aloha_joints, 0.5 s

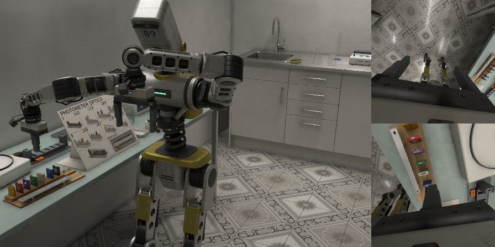R joints 99 -1 107 113 88 71 75, 271 -499 962, 0 0 -100, -8 -100 0, 0. L joints 124 29 -101 86 -61 98 -124, 449 126 1216, 0 0 -100, 0 -100 0, 110. Torso joints 470. Base. Camera 1479 832 1639, -84 -44 -32, -46 89 0
[2.171, 0.511, -1.768, 1.498, -1.060, 1.716, -2.168, 1.00, 1.725, -0.021, 1.871, 1.970, 1.543, 1.236, 1.304, 0.00, 0.470, 0.000, 0.000, 0.000]

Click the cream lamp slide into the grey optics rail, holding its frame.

[2.171, 0.511, -1.768, 1.499, -1.060, 1.715, -2.167, 1.00, 1.637, -0.076, 1.994, 1.944, 1.669, 1.155, 1.356, 0.54, 0.470, 0.000, 0.000, 0.000]
